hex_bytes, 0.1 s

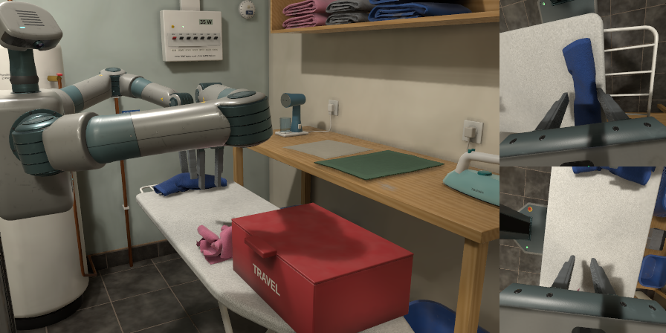R -122 377 1246, -6 99 12, 89 0 46, 39. L -223 435 1542, 9 98 -15, -49 18 86, 71. Base. Camera 1369, 0 25 97, 100 2 0

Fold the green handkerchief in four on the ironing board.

800800800800800800B2F8067F47B77E07FB7CC6D4800800800
